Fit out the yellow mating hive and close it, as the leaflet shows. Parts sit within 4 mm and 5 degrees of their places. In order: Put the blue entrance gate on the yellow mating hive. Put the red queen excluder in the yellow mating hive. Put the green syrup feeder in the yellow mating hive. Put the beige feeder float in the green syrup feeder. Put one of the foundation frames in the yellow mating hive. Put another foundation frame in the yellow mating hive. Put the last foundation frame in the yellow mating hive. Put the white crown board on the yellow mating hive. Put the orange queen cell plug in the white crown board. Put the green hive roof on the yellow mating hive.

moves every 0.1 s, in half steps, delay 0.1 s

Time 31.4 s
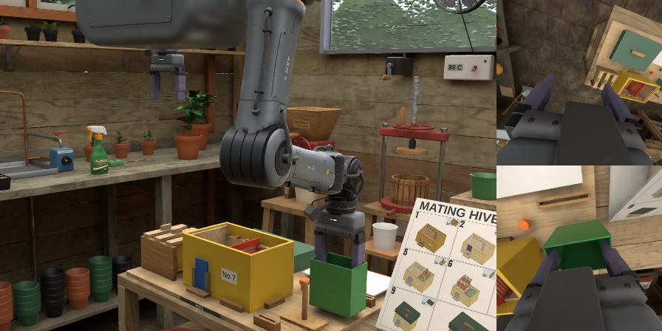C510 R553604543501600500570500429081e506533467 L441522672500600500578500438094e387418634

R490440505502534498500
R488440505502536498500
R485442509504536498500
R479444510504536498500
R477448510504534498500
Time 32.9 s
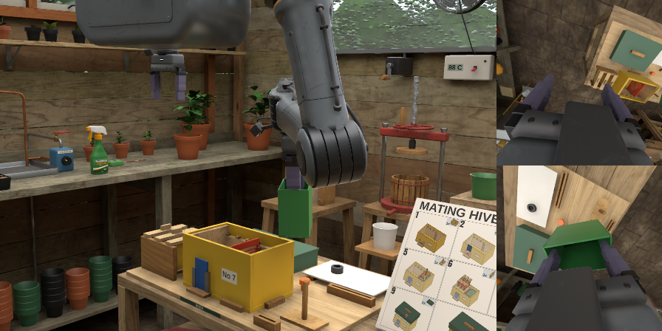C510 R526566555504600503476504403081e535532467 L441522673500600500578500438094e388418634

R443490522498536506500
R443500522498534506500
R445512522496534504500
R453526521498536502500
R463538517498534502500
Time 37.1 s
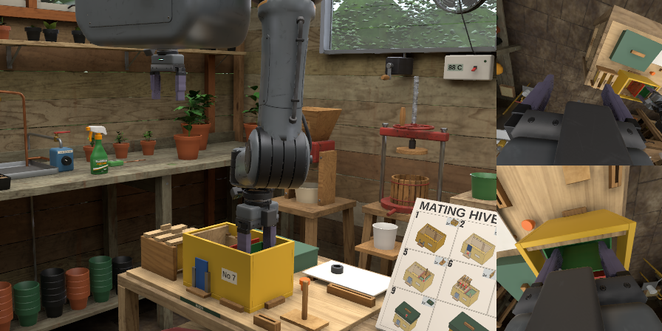C510 R508608562500600500431500428071e515535475 L441522673500600500578500438094e387418634

R504442496500500500497
R513430485
R528436470
R546460446
R559488425500500500468
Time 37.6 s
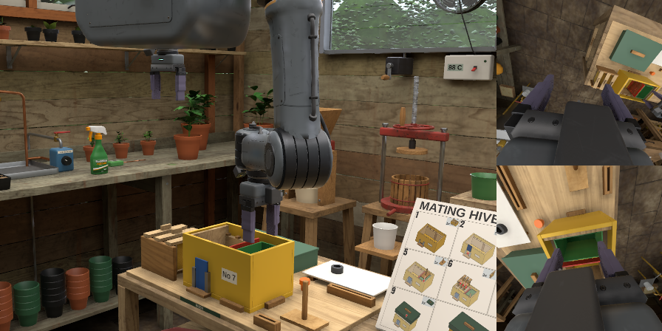C510 R513592558500600501431501428068e524533467 L441522673500600500578500438094e387418634

R562512419
R564530421
R563544425
R555552434
R539552451
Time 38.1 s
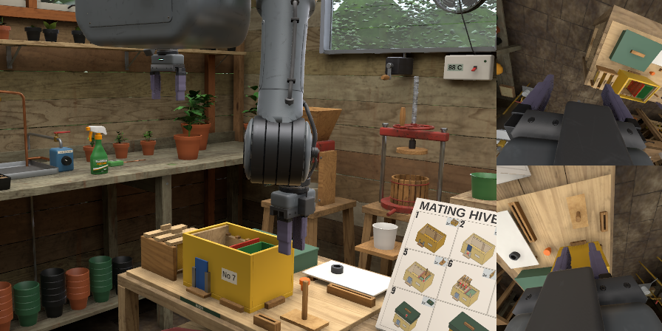C510 R530599536499600501431500428036e504527451 L441522672500600500578500438094e387418634

R522542472
R509522487
hold
hold
hold
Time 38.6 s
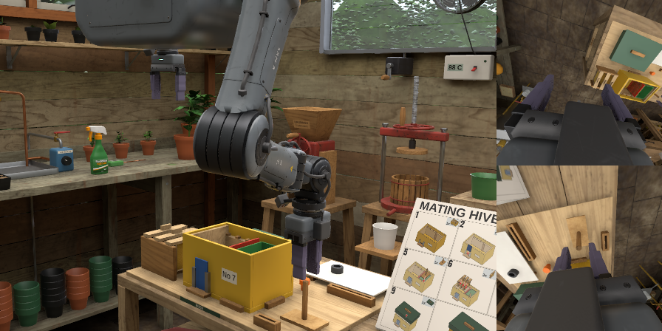C510 R534606530500600501431500428036e497526452 L441522672500600500578500438094e387418634

hold
R498514504
R499530508498500500500e503506514
R498536506e501506514
R502532500500500500464
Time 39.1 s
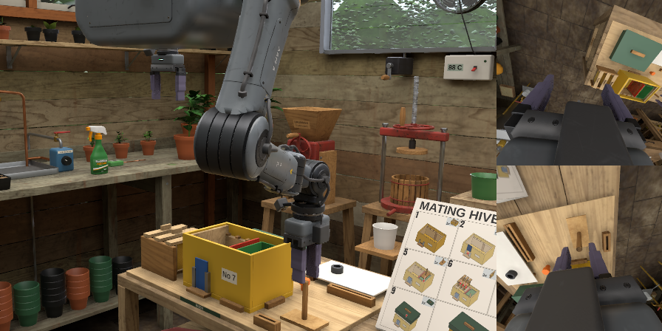C510 R534610532500600500431500428036e497527455 L441522673500600500578500438094e388418634

R500520500
R500510500
R500504500
hold
hold
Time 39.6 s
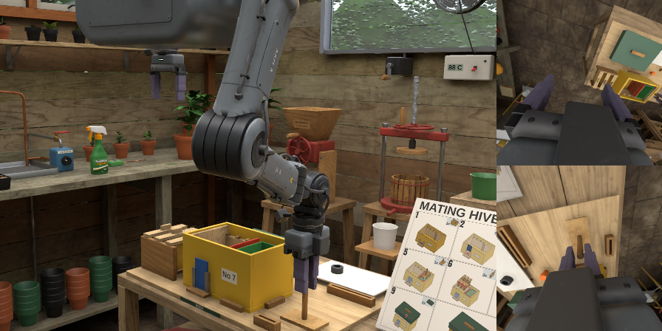C510 R534614531500600500431500428011e496527456 L441522673500600500578500438094e388418634

hold
hold
hold
R500480500500490500500
R500458502502480500500
R498444504504472498500
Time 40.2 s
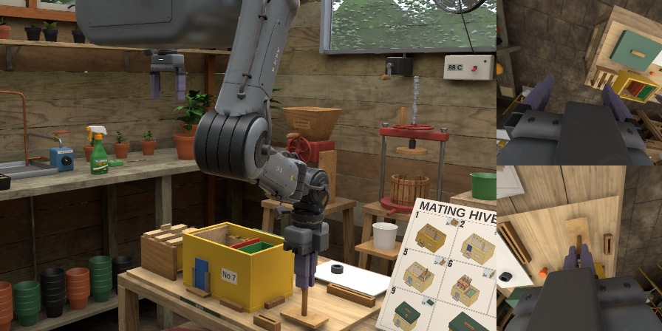C510 R534609532500600501436501423010e498527454 L441522673500600500578500438094e388418634

R494438506504466498500
R495436508506464498500
R493436513508464497500
R489440517510466495500
R487440519510466493500
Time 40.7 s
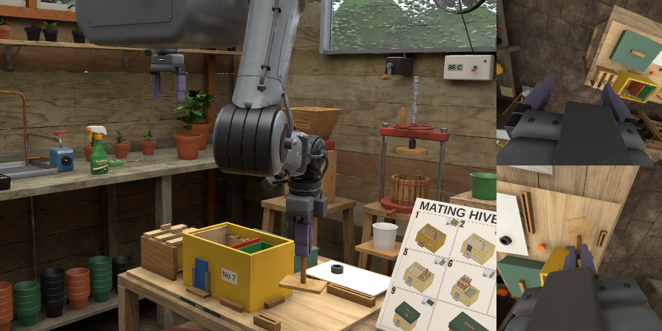C510 R532592535503600508465508407010e505524445 L441522673500600500578500438094e387418634

R484440521508464493500
R484442525508464495500
R480444530506466496500
R474446530502466494500
R476448532500464494500e542516529
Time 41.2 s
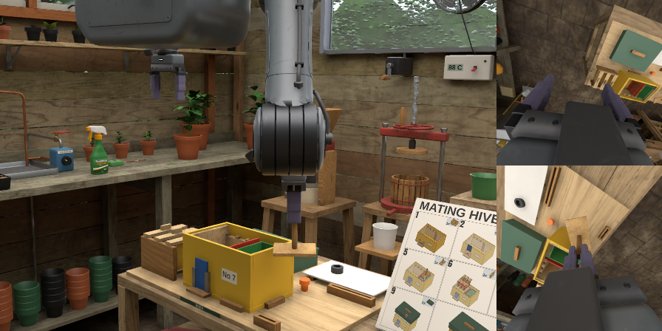C510 R526576542505599515499515401010e522524443 L441522672500600500578500438094e387418634

R471452536496464496500e507524544
R463460539494464498500e500528556
R465466541492464499500
R461476543490466501500
R459488545490466501500
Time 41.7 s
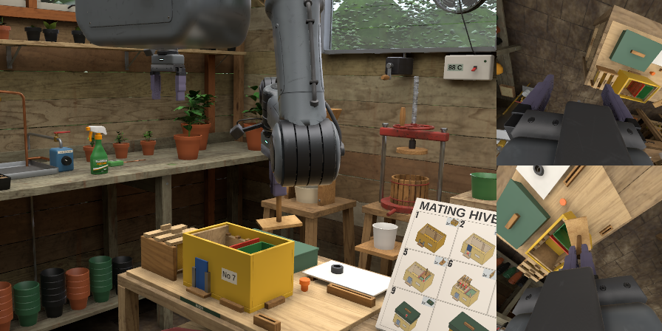C510 R517565553503599510533508406010e522531459 L441522672500600500578500438094e388418634

R461510543488466501500
R465528539490464501500
R472544530492464503500
R481556517494466502500
R491554509496470500500
